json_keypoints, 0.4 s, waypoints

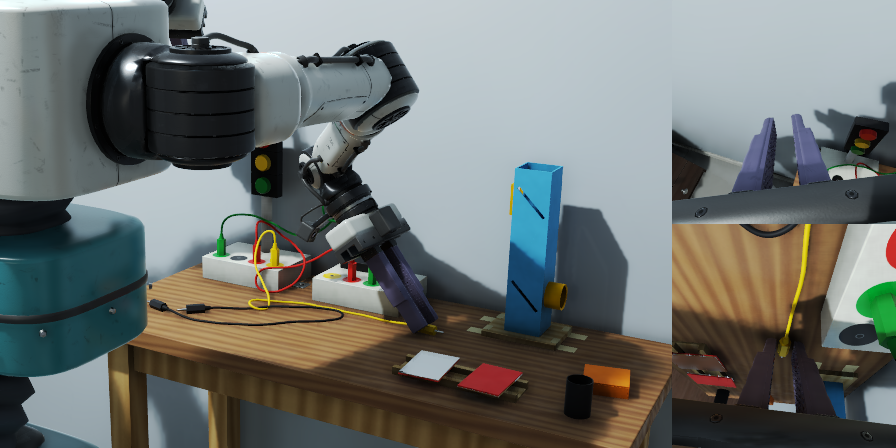R 547 -257 19, -7 -64 -77, 99 -12 0, 20. L 587 177 326, 71 29 -65, 37 -93 -1, 20. Base. Camera -644 -724 493, 86 44 -26, 46 -89 2
{"right": {"points": [556.3, -181.0, 110.9, 527.7, -254.9, 18.6, 567.0, -259.6, 18.7]}, "left": {"points": [502.7, 141.9, 403.8, 594.8, 158.3, 326.1, 580.1, 195.0, 326.5]}, "base": [0.0, 0.0, 0.000]}

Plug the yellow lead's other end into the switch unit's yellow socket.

{"right": {"points": [556.4, -180.9, 111.2, 537.5, -255.8, 18.8, 557.3, -258.2, 18.9]}, "left": {"points": [502.8, 142.1, 403.6, 594.9, 158.5, 325.8, 580.2, 195.2, 326.2]}, "base": [-0.1, 0.0, 0.000]}
